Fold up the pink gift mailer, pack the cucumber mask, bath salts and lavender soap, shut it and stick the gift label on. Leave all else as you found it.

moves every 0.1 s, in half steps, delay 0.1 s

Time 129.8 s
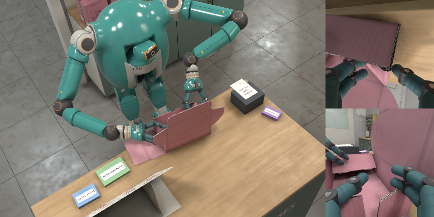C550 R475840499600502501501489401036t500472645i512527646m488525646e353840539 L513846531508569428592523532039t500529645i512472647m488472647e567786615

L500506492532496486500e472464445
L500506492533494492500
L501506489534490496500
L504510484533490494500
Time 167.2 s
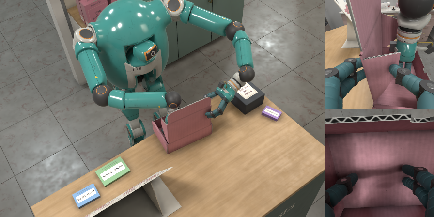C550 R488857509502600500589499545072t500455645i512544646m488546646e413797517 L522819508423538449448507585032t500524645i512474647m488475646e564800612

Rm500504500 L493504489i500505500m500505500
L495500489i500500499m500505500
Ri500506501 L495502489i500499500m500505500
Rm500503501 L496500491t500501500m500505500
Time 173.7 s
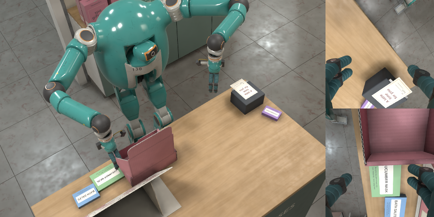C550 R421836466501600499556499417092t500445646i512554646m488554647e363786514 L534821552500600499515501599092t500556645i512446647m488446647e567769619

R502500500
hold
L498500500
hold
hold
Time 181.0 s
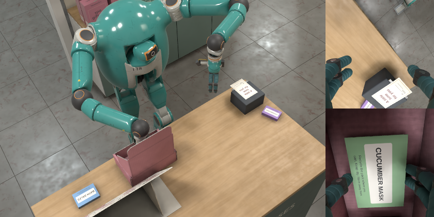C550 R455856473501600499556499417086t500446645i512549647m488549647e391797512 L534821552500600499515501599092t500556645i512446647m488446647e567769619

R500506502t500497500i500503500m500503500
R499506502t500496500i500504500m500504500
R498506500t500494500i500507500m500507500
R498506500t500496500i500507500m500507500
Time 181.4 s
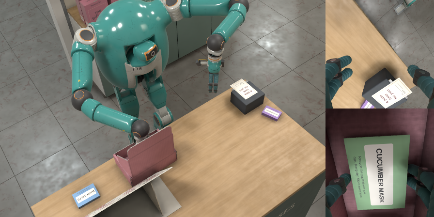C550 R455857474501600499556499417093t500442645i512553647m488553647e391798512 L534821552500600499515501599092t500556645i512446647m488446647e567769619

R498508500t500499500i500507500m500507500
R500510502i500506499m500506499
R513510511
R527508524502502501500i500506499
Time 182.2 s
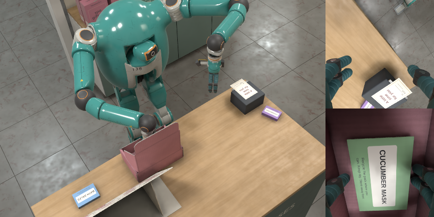C550 R463857481501600499554499416102t500441645i512561646m488560646e394798513 L534821552500600499515501599092t500556645i512446647m488446647e567769619

R564508548i500501500m500499500
R569508551500504500500i500500501m500499501
R571508552500504502500m500498501
R572508550502504501500t500499501i500499501
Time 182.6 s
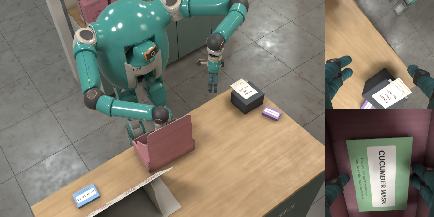C550 R477857491501600499551499414103t500441645i512561647m488560646e403799514 L534821552500600499515501599092t500556645i512446647m488446647e567769619

R572508550502504500500t500500501i500500501
R572508548502504500500t500504501i500496501m500496501e564498525
R571510544t500509501i500493501m500493501
R568510541500504502500t500511501i500490501m500491501
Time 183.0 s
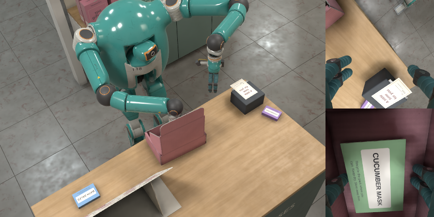C550 R490857499501600499548499413103t500440646i512562647m488560647e417799519 L534821552500600499515501599092t500556645i512446647m488446647e567769619

R561510536i500492501
R556510533502502500500t500505500m500495500
R552512528501502498500t500501500i500497500m500499500
R545512524502502500500i500498500
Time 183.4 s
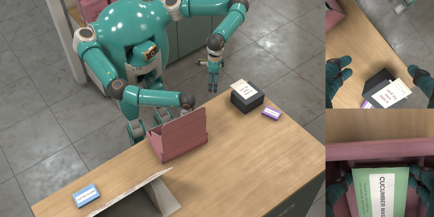C550 R502857507500600499546499411089t500448647i512555647m488553647e429798525 L534821552500600499515501599092t500556645i512446647m488446647e567769619

R527510516i500499500
Rt500496500i500501500m500503500
R503510503t500495499i500502500
Rm500503500
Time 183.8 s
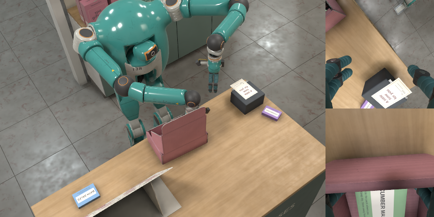C550 R508857509501600499545499411091t500447646i512555647m488554647e435797529 L534821552500600499515501599092t500556645i512446647m488446647e567769619

R500508502500498500500i500502500
R495496497493498496500t500497500i500502500m500503500
R489482490483496492500t500496500i500503500m500504500
R482466486479496489500t500496500i500503500
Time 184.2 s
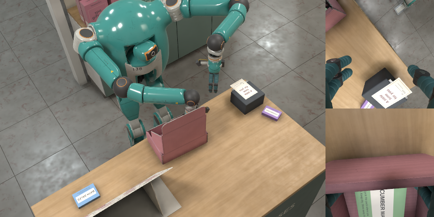C550 R508856509503600495546494411098t500442646i512557647m488557647e434798528 L534821552500600499515501599092t500556645i512446647m488446647e567769619

R478456487483498490500e453476469
R474450488493500496500i500503499m500503499e463468476
R470442487t500498499i500503499
R461436485498500499500i500504499m500504499
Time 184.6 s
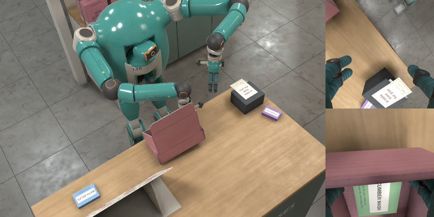C550 R503848506509598485547482413100t500440646i512558647m488558647e424793521 L534821552500600499515501599092t500556645i512446647m488446647e567769620

R450430480493500498500
R428438485500500502500
R408452496512500505500t500498499m500505499
R395468518517500508500i500504499
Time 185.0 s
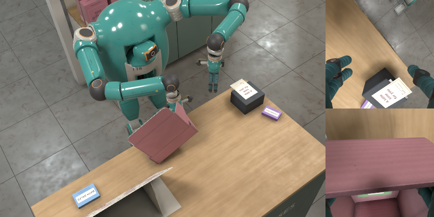C550 R489832503509598484546482413101t500440646i512559647m488558647e412786516 L534821552500600499515501599092t500556645i512446647m488446647e567769620

R387478533517500510500t500497499
R383486519515500509500m500504499e404492487
R383490492510500508500
R383496468508500506500t500498500
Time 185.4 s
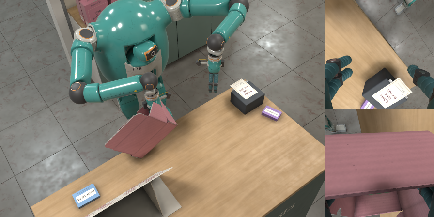C550 R464828507504600494547493412104t500439645i512560646m488560647e391785512 L534821552500600499515501599092t500556645i512446647m488446647e567769620

R385500453507500504500
R391502443505500505500
R396504440i500502500m500501500
R400510430502500501500
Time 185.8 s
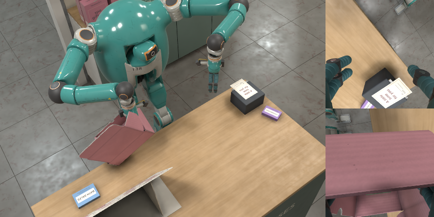C550 R440827496501600498548498412106t500438645i512561646m488561646e370784513 L534821552500600499515501599092t500556645i512446647m488446647e567769620

R404516423502498501500
R408520420i500501500
R410518420t500500499m500499500e461494516
R410518420500498500500t500501500i500499500e468494512
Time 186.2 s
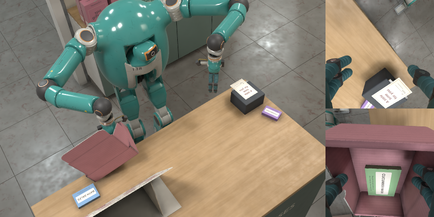C550 R419831479501600500549499413107t500437645i512562646m488562646e356784517 L534821552500600499515501599092t500556645i512446647m488446647e567769620

R410518420t500505501i500496501m500496501e478500510
R410522420t500508502i500494501m500494501e489504505
R415514425498498500500t500500501i500499500m500500499
R447514454t500497499m500502499
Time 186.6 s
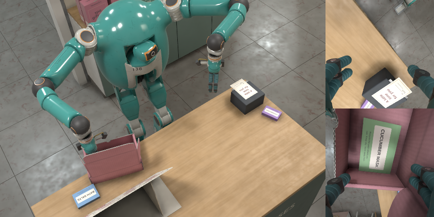C550 R402834464501600500549500413099t500442646i512559647m488558647e351784519 L534821552500600499515501599092t500556645i512446647m488446647e567769620

R484506485t500496499m500504499
Rm500504500
hold
R500500500m500503500
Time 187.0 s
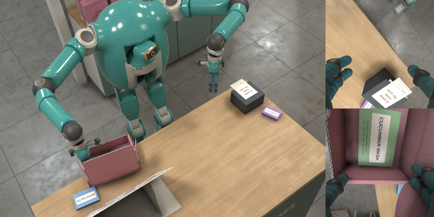C550 R395836458501600500550499413103t500439645i512559647m488560647e351784519 L534821552500600499515501599092t500556645i512446647m488446647e567769619

hold
hold
hold
R503500503t500503500i500498500m500499500
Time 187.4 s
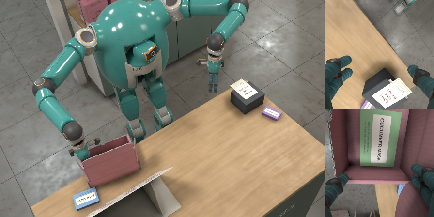C550 R395836458501600500550499413104t500439645i512559647m488561647e351784519 L534821552500600499515501599092t500556645i512446647m488446647e567769619

R505500505t500511500i500489500m500490500
R508500508t500512500i500488500m500488500
R509498512i500488500m500489500
R512496514t500505500i500488500m500489500
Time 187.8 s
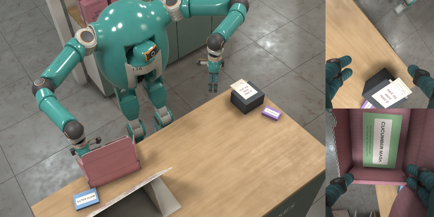C550 R396835459501600500550499413087t500448646i512551647m488553647e351784519 L534821552500600499515501599092t500556645i512446647m488446647e567769619

R516494515t500503500i500488500m500488500
R521492517t500505500i500488500m500488500
R523492517t500507500i500488500m500488500
R515496511t500509500i500495500m500488500
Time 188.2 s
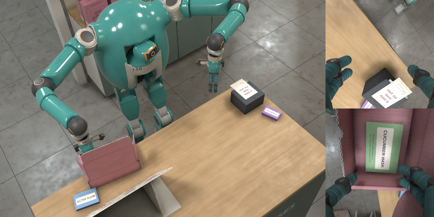C550 R400834463501600500550499413065t500454646i512536647m488538647e350784519 L534821552500600499515501599092t500556645i512446647m488446647e567769619

Rt500510500i500495500m500495500
Rt500512500i500496500m500495500
R500500500t500501500i500497500
Rt500504499i500494499m500494499
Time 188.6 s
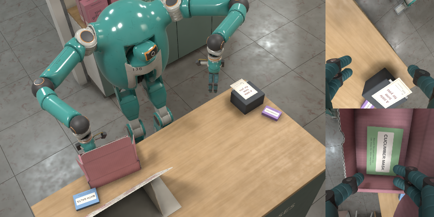C550 R401834464501600500550499413045t500467646i512529647m488529647e351784519 L534821552500600499515501599092t500556645i512446647m488446647e567769619

R500500506t500501500i500499500m500499500
R496498534500506500500t500506499i500497499m500498499
R491498562500510500500t500503500i500501500m500502500
R488498575498512500500i500499500m500499500
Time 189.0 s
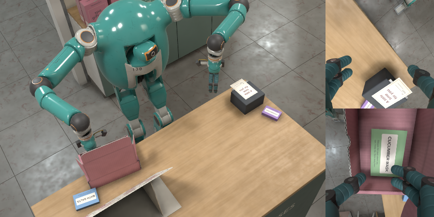C550 R401834467501600500549499413041t500468645i512526646m488526646e348783520 L534821552500600499515501599092t500556645i512446647m488446647e567769619

R490504575500512500500t500501500i500502500m500502500
R494520551502508500500
R498536523502504500500
R500544506
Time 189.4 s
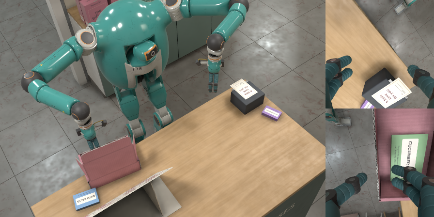C550 R399836482501600499541499409040t500471645i512527646m488528646e339781527 L534821552500600499515501599092t500556645i512446647m488446647e567769619

R500544502
R500544500
R500540500
R500526500
